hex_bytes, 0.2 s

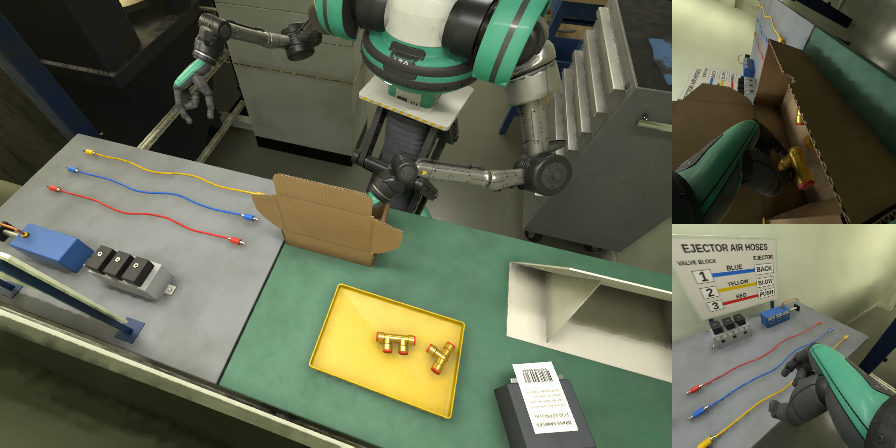R -383 585 733, 16 82 -55, -96 0 -28, 25, tips 15 19 125, 15 74 126, 6 43 74, -10 41 66, -21 39 59. L 17 740 436, -8 81 -58, 99 0 -13, 6, tips 15 -32 124, 15 -62 125, 7 -45 63, -10 -43 56, -22 -42 51. Base. Camera 783, -3 84 55, 100 3 0

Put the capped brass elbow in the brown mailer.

800800800800800800BF28008008008008008008008008008008008008008008008838038B3800800800FFF800800800800800800800800800800800800800800800800800800
